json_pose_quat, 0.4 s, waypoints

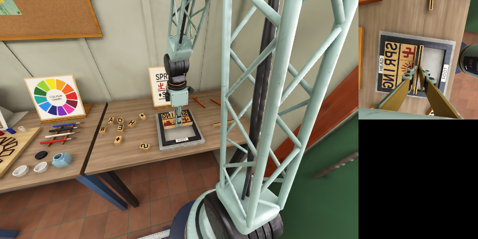R 511 -83 75, 0 -2 -100, -96 29 -1, 11. Base. Head -29 43. Camera 52 169 584, 64 -36 -68, -49 -87 0
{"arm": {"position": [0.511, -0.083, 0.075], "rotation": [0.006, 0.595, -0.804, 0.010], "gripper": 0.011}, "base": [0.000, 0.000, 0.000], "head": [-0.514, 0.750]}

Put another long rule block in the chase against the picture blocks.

{"arm": {"position": [0.507, -0.078, 0.072], "rotation": [0.014, 0.595, -0.804, 0.013], "gripper": 0.000}, "head": [-0.512, 0.751]}
